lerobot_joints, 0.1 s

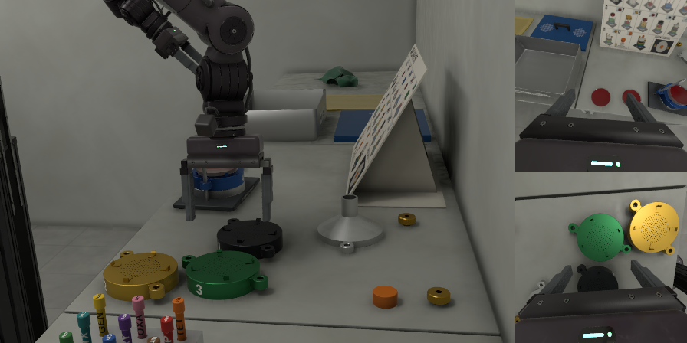R joints 63 62 -104 79 -55 -13 31, 411 -446 91, -3 -14 -99, -97 24 0, 110. L joints 15 84 -78 134 23 -39 -117, 375 234 230, 69 -14 -71, -20 -98 0, 95. Torso joints 930. Base. Camera 402 -1350 438, 6 95 -30, 100 -8 -5
{"right_j1.pos": 63.3, "right_j2.pos": 61.9, "right_j3.pos": -103.9, "right_j4.pos": 78.7, "right_j5.pos": -55.0, "right_j6.pos": -12.5, "right_j7.pos": 30.9, "right_grip.pos": 100, "left_j1.pos": 14.6, "left_j2.pos": 83.7, "left_j3.pos": -78.2, "left_j4.pos": 133.8, "left_j5.pos": 23.2, "left_j6.pos": -38.6, "left_j7.pos": -116.9, "left_grip.pos": 86, "t1.pos": 929.7, "forward.pos": 0.0, "left.pos": 0.0, "turn_left.pos": 0.0}

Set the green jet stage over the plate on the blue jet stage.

{"right_j1.pos": 59.0, "right_j2.pos": 61.0, "right_j3.pos": -100.7, "right_j4.pos": 72.0, "right_j5.pos": -51.6, "right_j6.pos": -6.5, "right_j7.pos": 38.8, "right_grip.pos": 100, "left_j1.pos": 14.9, "left_j2.pos": 87.7, "left_j3.pos": -77.4, "left_j4.pos": 134.1, "left_j5.pos": 21.3, "left_j6.pos": -36.4, "left_j7.pos": -113.1, "left_grip.pos": 86, "t1.pos": 929.7, "forward.pos": -0.1, "left.pos": 0.2, "turn_left.pos": 0.0}
